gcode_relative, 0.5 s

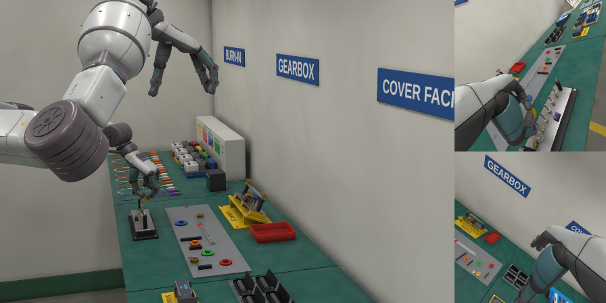R 630 -289 538, 0 0 -100, 100 0 0, 119, tips 21 -14 152, 30 130 154, 6 130 155. L 630 261 96, 1 -4 -100, -73 69 -3, 0, tips 24 -43 134, 28 -70 136, 9 -56 78. Base. Camera 266 -1655 691, 32 92 -22, 94 -34 -2

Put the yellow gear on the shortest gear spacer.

T2 G91 G1 X-13.2 Y10.5 Z-0.3 A-0.1 B0.3 C1.3 S0.0
T2 M100 (thumb) -1.0 3.8 1.8
T2 M100 (index) -1.3 -3.7 2.2
